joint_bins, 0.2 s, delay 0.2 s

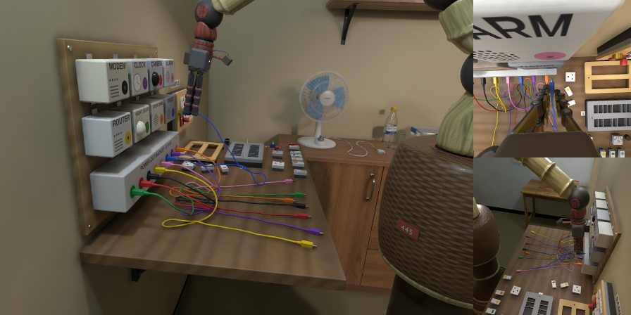R joints 42 35 19 66 3 51 -16, 605 -509 242, 15 -8 -98, -47 -88 0, 11. Torso joints 316. Base. Camera 859 451 405, -38 -87 -31, -92 38 4

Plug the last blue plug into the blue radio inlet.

127 133 126 122 128 131 129 0 128 128 128 128
